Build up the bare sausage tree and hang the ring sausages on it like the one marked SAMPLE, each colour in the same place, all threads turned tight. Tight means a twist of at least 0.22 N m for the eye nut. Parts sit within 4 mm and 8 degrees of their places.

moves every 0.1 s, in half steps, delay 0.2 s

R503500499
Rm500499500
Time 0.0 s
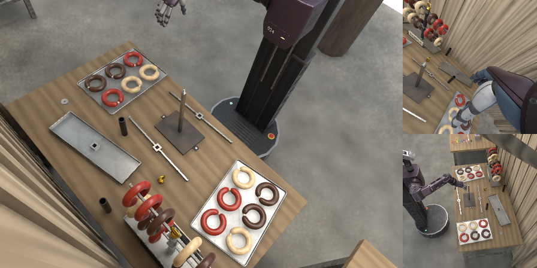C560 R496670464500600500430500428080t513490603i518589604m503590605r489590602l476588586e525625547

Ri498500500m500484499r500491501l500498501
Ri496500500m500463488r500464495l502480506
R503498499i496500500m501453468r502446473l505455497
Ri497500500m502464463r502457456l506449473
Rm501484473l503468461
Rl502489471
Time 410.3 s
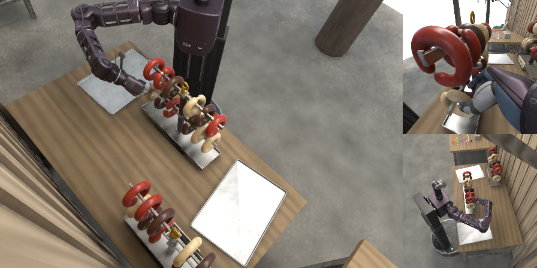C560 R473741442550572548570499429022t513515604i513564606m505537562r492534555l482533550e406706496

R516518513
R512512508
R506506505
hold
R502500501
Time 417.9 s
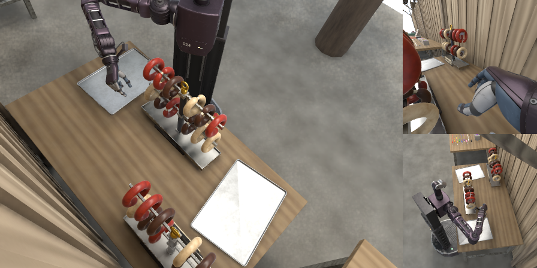C560 R451743438560575473473487405027t512512604i513567606m505536562r491534556l481534549e407699531

R520522589488508462500
R523522591492498455500
R524518580496490451500e510444512
R525518560501480449500
R525518542507472447500
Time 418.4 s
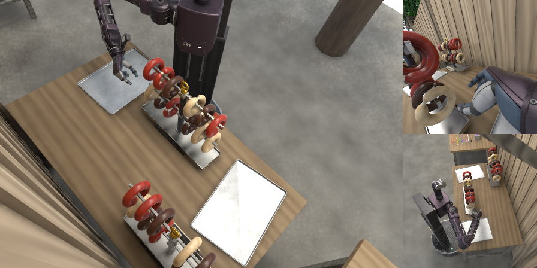C560 R455746457576552461462487408027t513512604i513567606m505536562r491534556l481534549e415698551

R525516522510464451500
R523512507511462461500
R517508498508470475500
R512504495505482487500
hold
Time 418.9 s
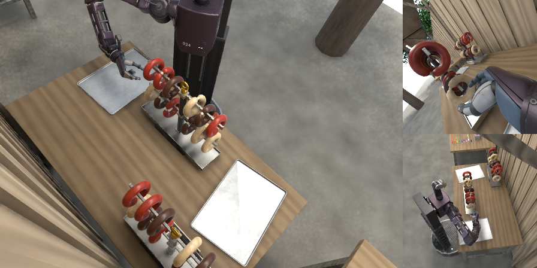C560 R461748466597520485484504401027t513512604i513567606m505536562r491534556l481534549e410692539

hold
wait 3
R502500496
hold
hold
R501500498
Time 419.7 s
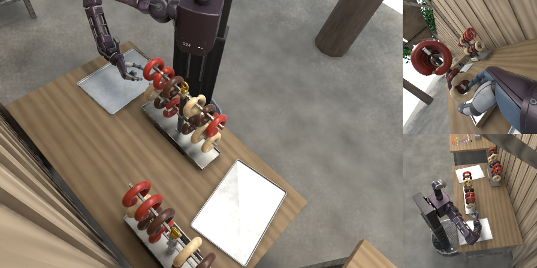C560 R462749465598516490489505401027t513512604i513567606m505536562r491534556l481534549e408694536

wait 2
R505500496
R510500489
R522502480
R530506473
R535508466
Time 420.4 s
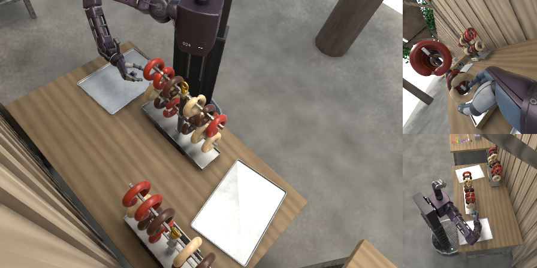C560 R463749464598516490489505401027t513512604i513567606m505536562r491534556l481534549e408695535

R534510468
R531508475
R524506488
R517502498
R512500504
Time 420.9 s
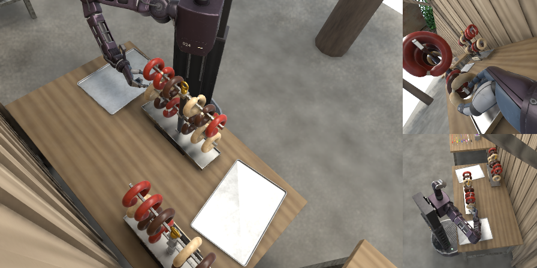C560 R470750458598516490489505401027t513512604i513567606m505536562r491534556l481534549e406701529

R508500506
R506500505
hold
hold
hold
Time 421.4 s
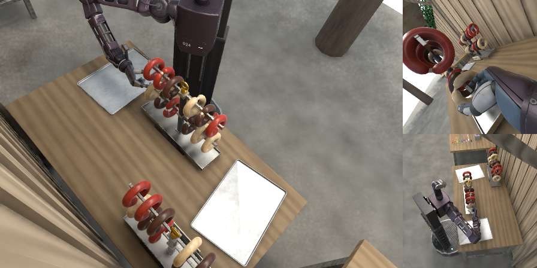C560 R472751458598516490489505401027t513512604i513567606m505536562r491534556l481534549e406702528

R504500500
hold
R504500502
R504500502
hold
Ri500499499
hold
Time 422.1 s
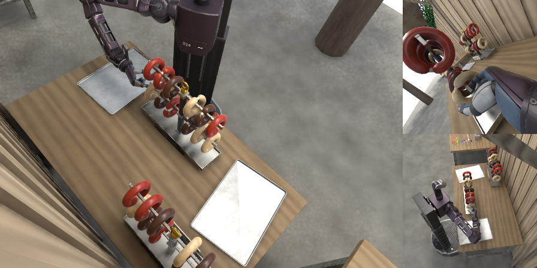C560 R473751459598516490489505401027t513512604i513568606m505536562r491534556l481534549e406702529

hold
Ri500498500
hold
hold
R504500502
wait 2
Ri500498501
hold
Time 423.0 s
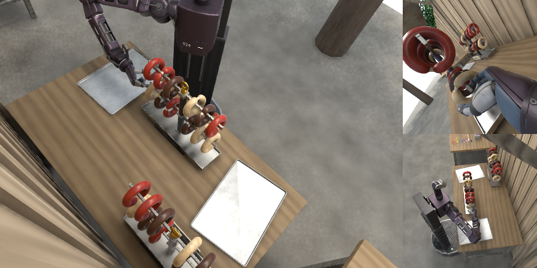C560 R473751459598516490489505401028t513512604i512568605m505536562r491534556l481534549e406702529

hold
Ri501498500
hold
R504500500
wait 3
R501500498i500498499
R498498499
R486496506
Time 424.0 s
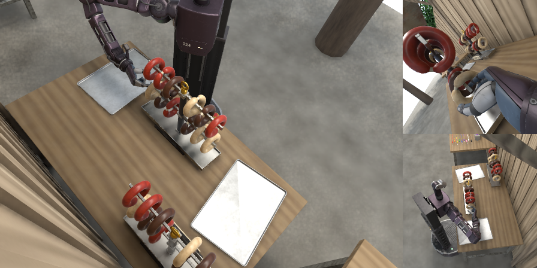C560 R473751459598516490489505401027t513512604i513567606m505536562r491534556l481534549e406702529

R469492516
R458488530i499499500
R455486540i499501500
R467490533
R484494519
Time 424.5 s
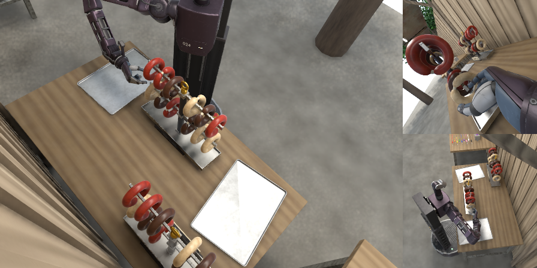C560 R467749463598517490489505401026t513512604i513565605m505536562r491534556l481534549e407698532

R495498504
hold
hold
hold
R500500496499498502500t500502500i500498500l501499501
R497502485495498504500t500509500i501492500m500500499r500500499l501499500
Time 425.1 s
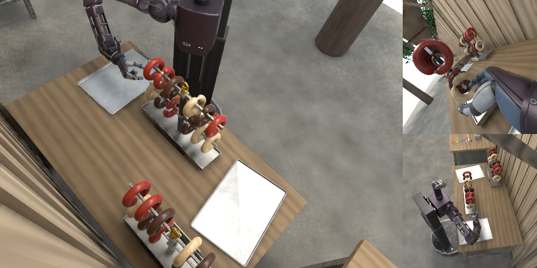C560 R463748466598516490489505401027t513512604i512566605m505536562r491534556l481534549e408694536

R488504453488498510500t500503500i501497500m500500501r500500499l501499501
R477508418481496515500t500510499i501491499m500500499l500500499
R471508386482494518500t500499500i500502500m500500501r500500501l500500501
R472508371484490519500
R487500363485484520500
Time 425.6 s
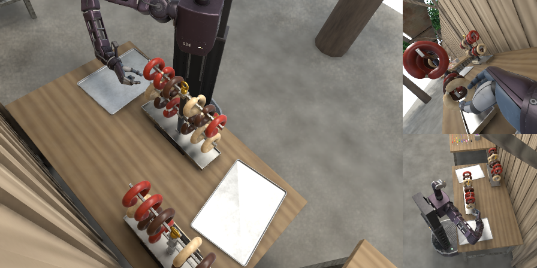C560 R461749459597521491491498400018t513517604i513561605m505536562r492534555l482533549e407697532

R506490361487476520500e496554390
R539476372491466522500e504538374
R568464389493458523500e513516361
R595456421494450524500e522498365
R608452448496446521500
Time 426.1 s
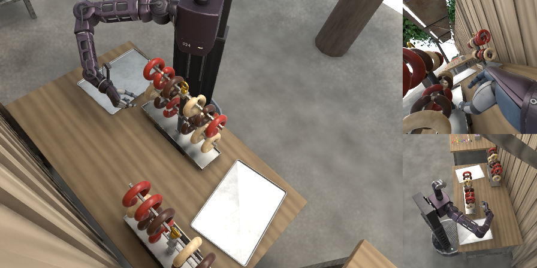C560 R461748426592537508514486402021t512516604i513563605m505536562r492534556l482533550e405711508

R608460474501446516500
R595472490503450511500
R565484500504464506500
R535492502503480504500
R512498504
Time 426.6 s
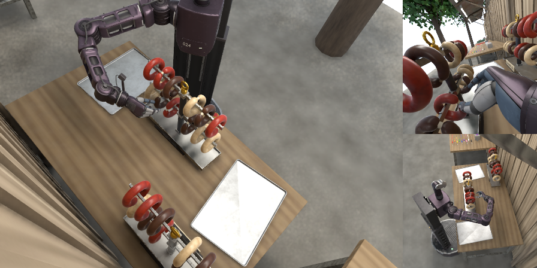C560 R483740417575549544555490417021t512516604i513563605m505536563r492534556l482533550e412709479

hold
hold
hold
R509502505
R517506511
R526512520496500503500
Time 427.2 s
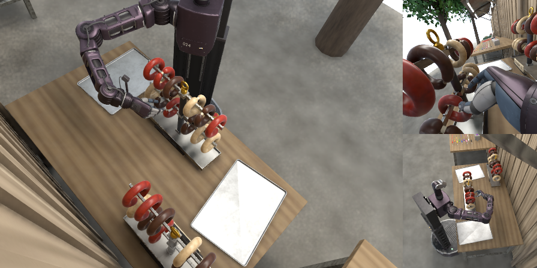C560 R486739418573549548559491420021t512516604i513563605m505536563r492534556l482533550e414708474

R532518525
R534520526496500503500
R533518524
R530516520
R528516516
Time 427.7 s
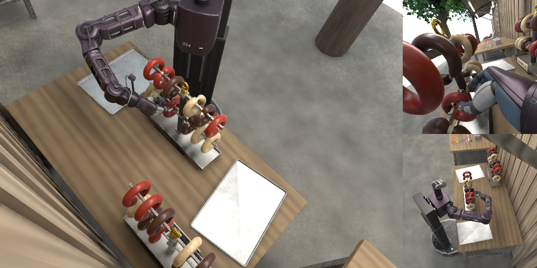C560 R491743422572551547559491420021t512516604i513563605m505536563r492534556l482533550e414709475

R520514513
R513508509
R509504505
hold
hold
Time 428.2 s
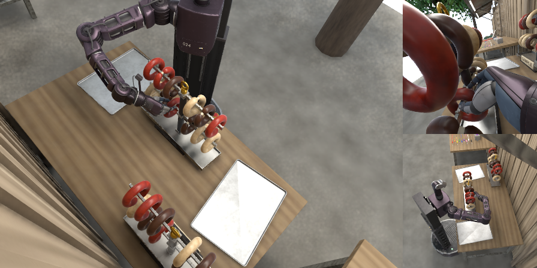C560 R496746425572551547559491420021t512516604i513563605m505536563r492534556l482533550e414711475

Rt500505500i500496500
hold
Rt500505500
Rt500504500i500497500
Rt500504500i500497500
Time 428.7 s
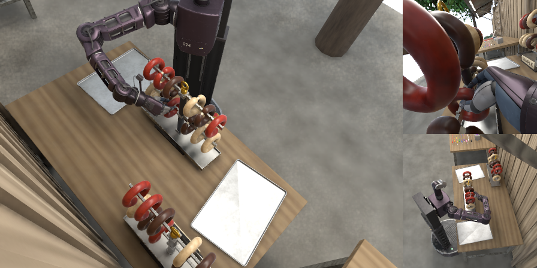C560 R497746425572551547559491420015t513520604i513560605m505536563r492534556l482533550e414711475

Rt500504500
Rt500504499i500497500r500500499
Rt501510497i501490498m500500498r500500498l500500498
Rt501517494i502483495m500500497r500500497l501500498
Rt502517494i503482494
Rt502518494i503481494m500500497r500500498l501500498
R502496501m500500497r500500498
Rr500500498l500500498
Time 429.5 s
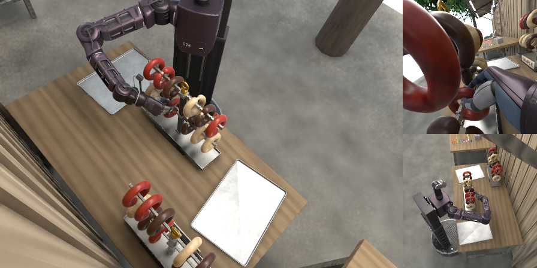C560 R497746425572551547559491420009t513525604i513557605m505536560r492534553l482533548e414711475

R502496501m500500497r500500498l500500498
hold
Rm500500497r500500498l500500498
R502498501
Rt503518494i501483494m500501498r500500498l500501498
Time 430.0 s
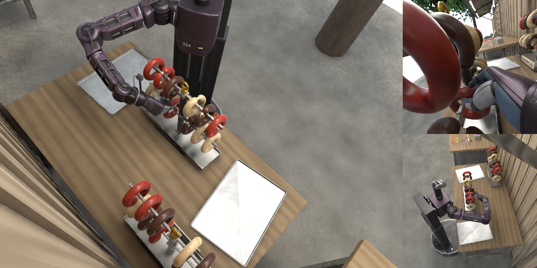C560 R497746425572551547559491420009t512525604i514556605m505536556r492534551l482533546e414711475

hold
hold
R501498503m500501499r500501499l500501499
hold
hold
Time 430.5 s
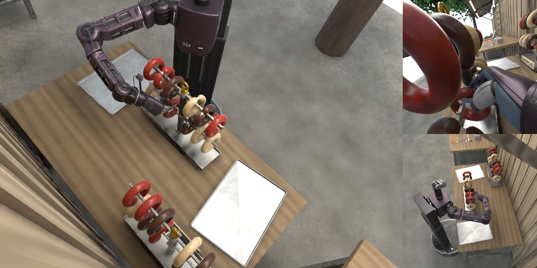C560 R497746425572551547559491420009t512524604i512556605m505537553r492533548l482534543e414711475

hold
Rr500501499
R502498501500498500500
R501500503500496500500
R501500503500494500500
R501502503
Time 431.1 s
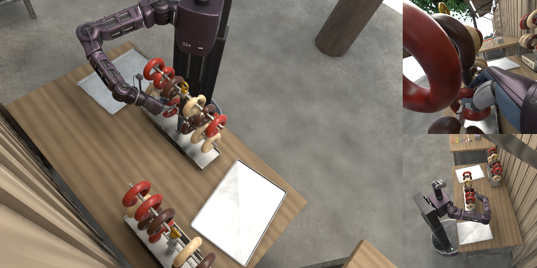C560 R496746426572551548560490420010t512524604i512556605m505538552r492535547l482535543e414710475

R501502503499496502500t502514496i502487496r500501500
Rt501505499i501496499
Rt500499500i500501500r500499500
Rt500497500i500503500r500499500
Rt500495500i500504500
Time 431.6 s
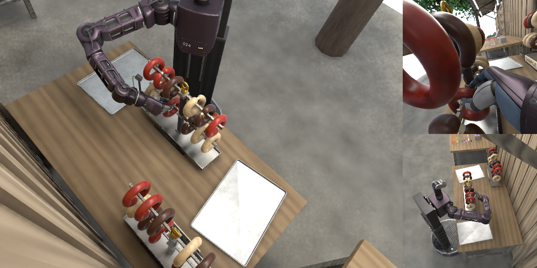C560 R496746426570552550562491422011t513524604i512557605m505538552r492536547l482535543e414711474

Rt500493500i500506500m500499504r500500503l500500502
Ri500504500m500498506r500499503l500499503
Ri500501500m500499507r500499506l500498505
Rm500500505l500499502
Rm500500504r500500502l500500501
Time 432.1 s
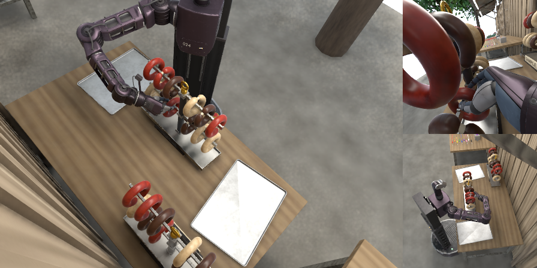C560 R496746426570552550562491422021t512516604i512563605m505536557r492534550l482534545e415711474

Rr499500503l501500503
hold
Rr500500502l500500501
Rl500500501
R501498498
R499496497
R492490494
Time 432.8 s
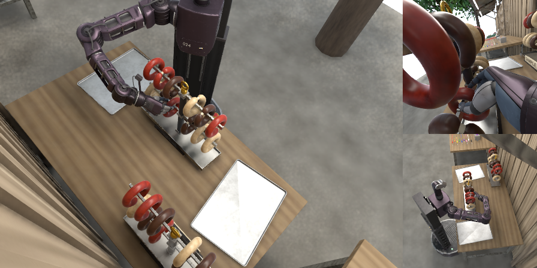C560 R496746426570552550562491422021t512515604i512563605m505536562r492534555l482533549e415711474

R482484486
R469476477m500500501
R459468470
R447454459496500498500
R436440449490502497500
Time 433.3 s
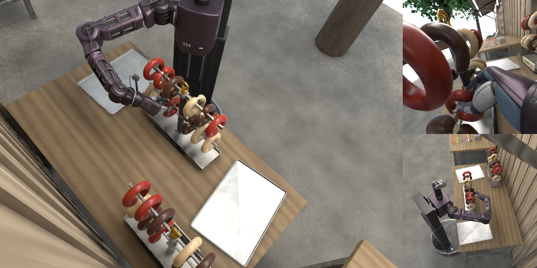C560 R492744423570552550562491422021t512515604i512563605m505536562r492534555l482533550e414709474

R430426439479502496500
R433410429471502494500
R450396427463500492500
R475382426457500491500
R508376437453498491500
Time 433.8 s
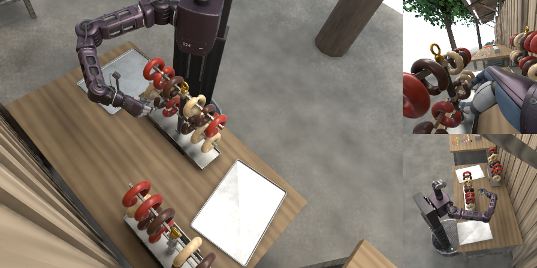C560 R477729410572555543561480423021t512515604i512563605m505536563r492534555l482533550e415705472

R536372451451494490500
R558374478454492492500
R569380511462490494500
R565396554477488497500
R550416591493486501500
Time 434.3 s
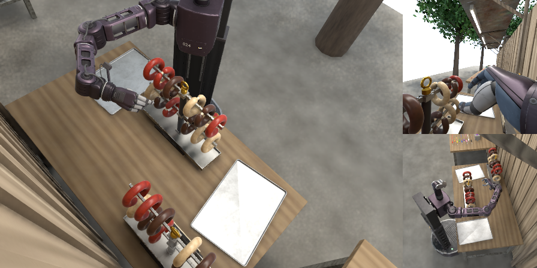C560 R479701396575562523561450439021t512515604i512563605m505536563r492534555l482533550e422697463

R532440609512484504500
R517462608529482506500
R508480581533484506500
R504494545527490505500
R502498519515494501500
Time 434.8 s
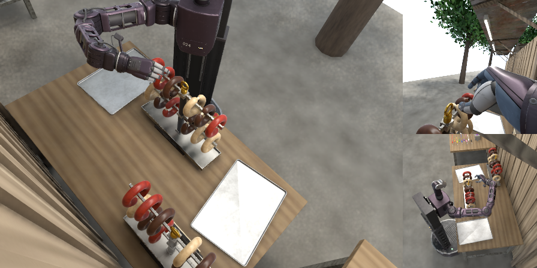C560 R489682415571563530568449447021t512515604i512563605m505536563r492534555l482533550e417689470

hold
hold
hold
hold
B498502503
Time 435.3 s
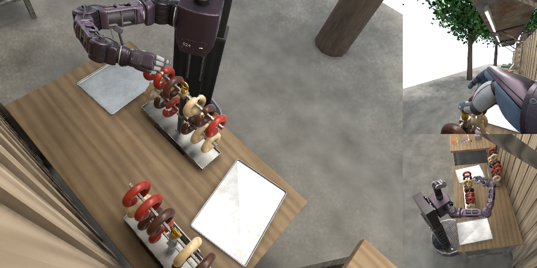C560 R489681421569560542571456445021t512515604i512563605m505536563r492534555l482533550e417688471

B491507513
B480514526
B469521541
R512496508 B461527553
B453531563
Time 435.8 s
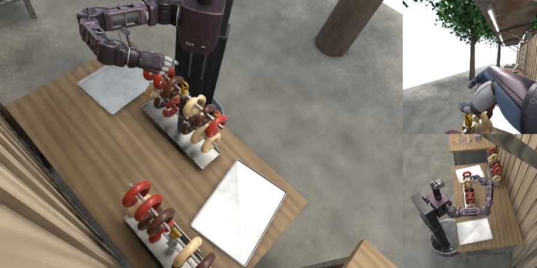C560 R498682423566560545574456449021t512515604i512563605m505536563r492534555l482533550e422688470

B448534569
B445535572
B443536575
B445535573
B450533568
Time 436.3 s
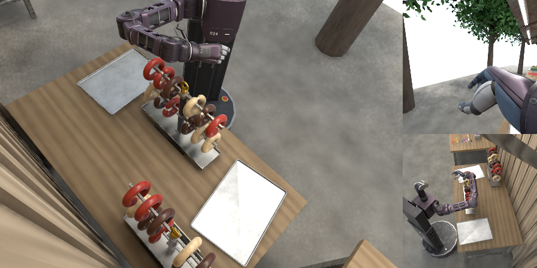C560 R544681443554560560584457468021t512515604i512563605m505536563r492534555l482533550e456688470

B456530560
B463525550
B472519538
B482512525
B492505510
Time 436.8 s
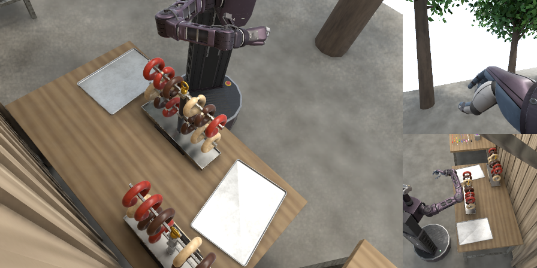C560 R580681471539560570589457487021t512515604i512563605m505536563r492534555l482533550e490688477

hold
hold
hold
hold
hold
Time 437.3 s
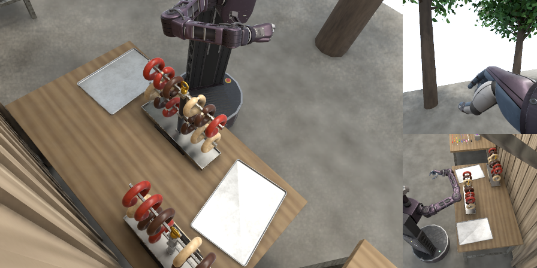C560 R583681474537560571589456490021t512515604i512563605m505536563r492534555l482533550e496688480

hold
hold
R501500503496500500500
R501502503490500497500
R499504502474500493500
R496510498457500491500
